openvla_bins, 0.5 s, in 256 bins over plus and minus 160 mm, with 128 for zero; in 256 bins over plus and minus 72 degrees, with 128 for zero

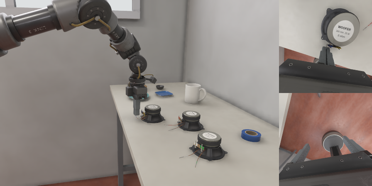R -213 80 193, -1 96 27, -54 22 -81, 110. L -13 82 898, -3 96 26, 37 25 -89, 1. Camera 1192, 1 -96 -27

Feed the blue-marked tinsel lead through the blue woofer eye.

128 128 128 128 128 128 255 130 129 123 128 129 128 12
